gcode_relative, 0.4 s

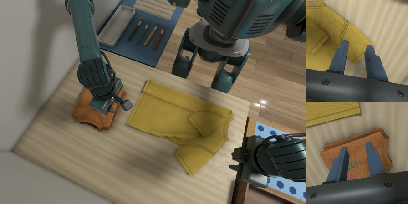R 497 -290 160, 0 0 -100, 100 0 0, 29. L 518 145 181, 0 1 -100, 100 1 0, 29. Base. Camera 628 -90 684, -35 -13 -93, -39 92 1

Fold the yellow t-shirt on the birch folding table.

T1 G91 G1 X1.5 Y7.5 Z-5.5
T2 G91 G1 X8.1 Y-16.8 Z-9.6 A0.0 B0.0 C-3.7 S31.7
